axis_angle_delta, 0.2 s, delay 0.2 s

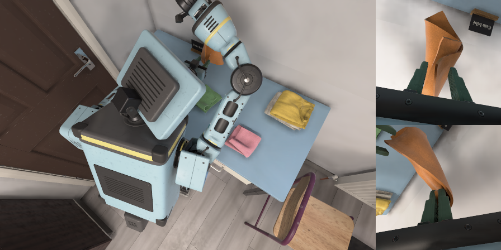R 606 -160 1217, 55 -21 -81, 74 58 35, 3. L 541 -140 1063, 93 -21 -30, 22 97 0, 38. Base. Camera -52 -324 1746, 34 21 -92, 30 -95 -10

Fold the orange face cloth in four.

right position: 0.0 0.0 0.0; rotation: 0.58 -0.37 -0.72 0.1; gripper: 0.5
left position: 1.3 -0.4 -0.2; rotation: 0.00 -0.03 -1.00 0.5; gripper: 3.5
base: 0.0 0.0 0.0
